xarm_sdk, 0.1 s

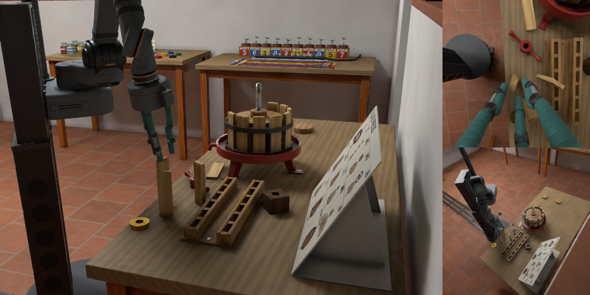R 240 -389 147, 16 10 -98, 99 3 17, 36. Base. Camera 12 -1556 556, 30 90 -32, 95 -33 -2
arm.set_servo_cartesian([240.2, -388.9, 147.0, 170.4, -5.4, 92.9])
arm.set_gripper_position(242)
base.move(0.0, 0.0, 0.0)

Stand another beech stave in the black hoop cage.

arm.set_servo_cartesian([241.4, -387.3, 125.6, 170.4, -5.3, 92.9])
base.move(-0.1, 0.1, 0.0)
